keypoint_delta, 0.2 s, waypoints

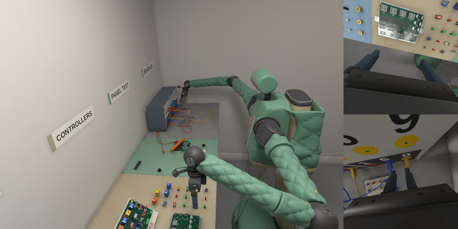R 15 874 2372, -45 89 7, 16 0 99, 24. L 40 731 748, 0 100 0, 20 0 98, 110. Base. Camera 987, -4 40 91, 100 10 0

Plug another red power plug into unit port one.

R511489455505501487495501488 L500500500 B500500500
